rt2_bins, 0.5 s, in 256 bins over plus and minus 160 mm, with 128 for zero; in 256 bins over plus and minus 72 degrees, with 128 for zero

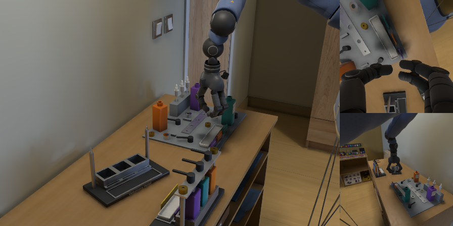R 639 98 158, 0 0 -100, -78 62 0, 13, tips 0 -20 158, 15 16 159, -15 16 159. Base. Camera 366 1506 841, 27 -86 -43, -95 -30 1

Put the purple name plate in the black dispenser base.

0 121 129 106 128 128 145 232 128 128 128 128 130 129 128 130 129 128 128 128
